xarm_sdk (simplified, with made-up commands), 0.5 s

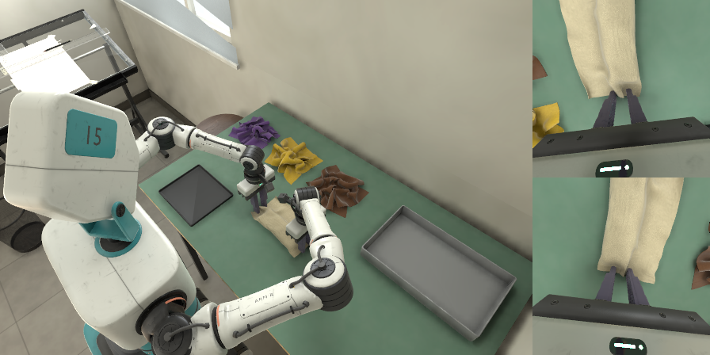R 501 -155 15, 0 0 -100, 100 1 0, 25. L 499 68 14, 1 0 -100, -100 -1 -1, 25. Base. Camera 82 -532 1025, 40 52 -76, 74 -67 -7
right.set_servo_cartesian([500.6, -154.6, 14.6, -179.9, -0.2, 90.6])
right.set_gripper_position(164)
left.set_servo_cartesian([499.3, 68.0, 14.4, -179.7, -0.2, -89.7])
left.set_gripper_position(165)
base.move(0.0, 0.0, 0.0)

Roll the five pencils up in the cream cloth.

right.set_servo_cartesian([500.3, -153.6, 12.7, -180.0, -0.2, 90.5])
right.set_gripper_position(137)
left.set_servo_cartesian([499.3, 67.9, 12.4, -179.9, 0.3, -89.7])
left.set_gripper_position(139)
base.move(-0.1, 0.0, 0.0)
